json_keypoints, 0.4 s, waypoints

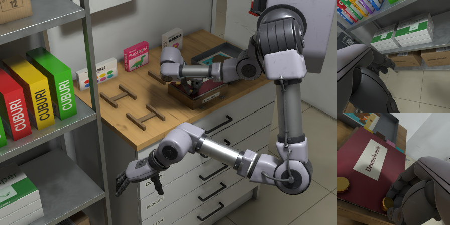R 358 -353 71, -1 -1 -100, -76 -65 1, 8, tips 9 35 122, 22 62 126, 5 53 123, -12 41 57, -27 38 53. L 381 348 179, 0 0 -100, -100 0 0, 96, tips 15 12 123, 26 -105 124, 5 -106 125, -16 -106 122, -40 -102 103. Base. Camera 66 1365 1239, 18 -79 -59, -98 -22 0
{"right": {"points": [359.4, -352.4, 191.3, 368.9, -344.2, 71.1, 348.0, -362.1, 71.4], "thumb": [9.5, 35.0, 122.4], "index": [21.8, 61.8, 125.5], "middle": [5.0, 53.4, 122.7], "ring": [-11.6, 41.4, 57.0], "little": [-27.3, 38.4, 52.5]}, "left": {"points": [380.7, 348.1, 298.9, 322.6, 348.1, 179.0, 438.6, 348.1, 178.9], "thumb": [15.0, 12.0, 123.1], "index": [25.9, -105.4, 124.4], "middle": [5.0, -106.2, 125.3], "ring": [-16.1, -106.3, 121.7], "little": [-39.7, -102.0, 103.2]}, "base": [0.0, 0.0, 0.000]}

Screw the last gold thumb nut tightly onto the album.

{"right": {"points": [361.1, -355.4, 191.3, 371.9, -346.4, 71.2, 349.4, -365.7, 71.4], "thumb": [9.5, 34.0, 122.4], "index": [21.8, 62.9, 125.6], "middle": [5.0, 55.1, 122.8], "ring": [-11.6, 41.4, 58.0], "little": [-27.3, 37.3, 53.5]}, "left": {"points": [381.2, 347.6, 299.0, 323.2, 347.5, 179.1, 439.2, 347.5, 179.0]}, "base": [0.1, -0.1, 0.000]}
